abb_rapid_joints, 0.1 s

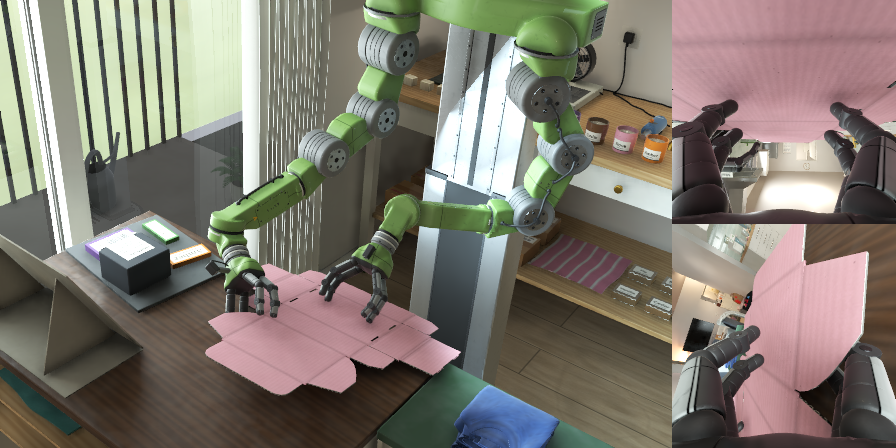R joints 10 12 43 21 95 -79 75, 677 -79 939, 47 81 -36, 29 -52 -80, 50, tips 18 -33 146, 18 33 147, -18 33 146, -18 -32 146. L joints -43 -34 41 91 -19 -71 -20, 481 12 918, 80 0 -60, 0 100 0, 100, tips 18 58 147, 18 -58 146, -18 -58 147, -18 58 147. Torso joints 779. Base. Camera 1646 827 1968, -69 -51 -51, -62 79 5
T_ROB_R: MoveAbsJ [9.9,12.4,43.5,20.7,95.1,-78.6,75.3], vmax, fine, tool0;
T_ROB_R: g_MoveTo 49.7;
T_ROB_R: Set_thumb [18.4,-33.0,146.4];
T_ROB_R: Set_index [18.4,32.7,146.5];
T_ROB_R: Set_middle [-18.4,33.0,146.5];
T_ROB_R: Set_ring [-18.4,-32.4,146.3];
T_ROB_L: MoveAbsJ [-42.8,-33.6,40.9,90.8,-19.0,-71.0,-19.6], vmax, fine, tool0;
T_ROB_L: g_MoveTo 99.5;
T_ROB_L: Set_thumb [18.4,57.7,146.5];
T_ROB_L: Set_index [18.4,-57.8,146.4];
T_ROB_L: Set_middle [-18.4,-57.6,146.6];
T_ROB_L: Set_ring [-18.4,57.8,146.9];
Set_torso [778.6];
Set_base [0.0,0.0,0.0];

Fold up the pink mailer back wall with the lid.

T_ROB_R: MoveAbsJ [10.1,12.0,43.5,21.1,95.9,-79.2,74.3], vmax, fine, tool0;
T_ROB_R: g_MoveTo 49.3;
T_ROB_R: Set_index [18.4,33.1,146.3];
T_ROB_R: Set_middle [-18.4,33.2,146.2];
T_ROB_R: Set_ring [-18.4,-33.1,146.0];
T_ROB_L: MoveAbsJ [-42.8,-33.5,40.9,90.7,-19.1,-70.8,-19.6], vmax, fine, tool0;
T_ROB_L: g_MoveTo 99.6;
T_ROB_L: Set_thumb [18.4,57.8,146.5];
T_ROB_L: Set_index [18.4,-58.2,146.6];
T_ROB_L: Set_middle [-18.4,-57.9,146.6];
T_ROB_L: Set_ring [-18.4,58.1,146.9];
Set_base [0.1,0.0,0.0];
